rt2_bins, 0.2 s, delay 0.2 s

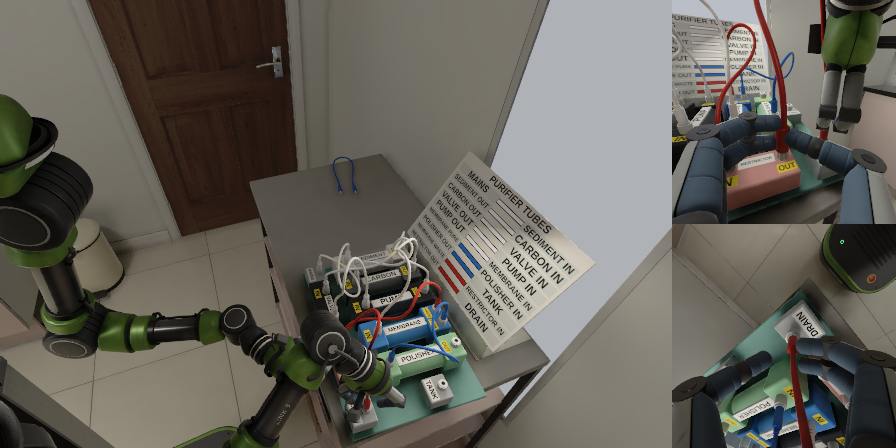R 508 -129 951, 10 -7 -99, -72 68 -12, 24, tips 0 -21 130, 12 20 131, -12 21 132. L 475 -26 976, 90 -45 -1, -44 -89 -8, 4, tips 0 10 125, 12 -11 130, -12 -12 131. Base. Camera 309 -374 1757, 30 65 -70, 91 -42 1

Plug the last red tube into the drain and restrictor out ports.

0 124 126 130 128 128 128 209 128 128 128 128 128 128 128 128 128 128 128 128 128 128 128 255 128 128 128 128 128 128 128 128 128 128 128 128
